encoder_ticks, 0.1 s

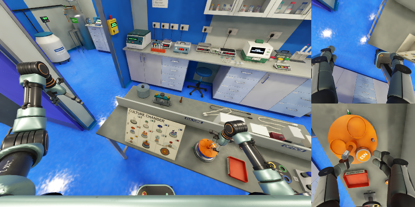R joints -7 37 105 37 -95 37, 388 -396 109, 0 0 -100, 88 -47 0, 45, tips 0 -32 146, 12 31 147, -12 31 147. L joints 44 40 71 32 -113 76, 563 533 336, 9 3 -100, 0 -100 -3, 126, tips 0 75 145, 12 -74 147, -12 -74 147. Torso joints 928. Base. Head 0 48. Camera 133 0 808, 67 0 -75, 0 -100 0
1970,2465,3244,2464,967,2469,45,0,-32,146,12,31,147,-12,31,147,2547,2503,2861,2407,760,2918,126,0,75,145,12,-74,147,-12,-74,147,928,0,0,2048,2047,2595

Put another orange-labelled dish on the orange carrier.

1976,2535,3307,2539,926,2526,47,0,-32,146,12,31,147,-12,32,147,2547,2503,2862,2407,760,2918,126,0,75,145,12,-74,147,-12,-74,147,928,0,0,2048,2049,2595
